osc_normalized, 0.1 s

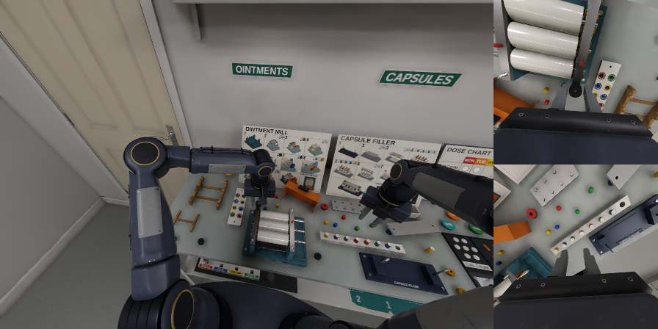R 410 -340 174, 0 0 -100, -50 -87 0, 30. L 444 39 119, 0 0 -100, -12 99 0, 31. Base. Camera 54 14 707, 71 13 -69, 18 -98 0

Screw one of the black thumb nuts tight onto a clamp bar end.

[0.000, 0.000, 0.000, 0.000, 0.000, 0.000, 0.46, 0.002, -0.001, 0.002, -0.001, 0.007, 0.353, 0.44, 0.000, 0.000, 0.000]
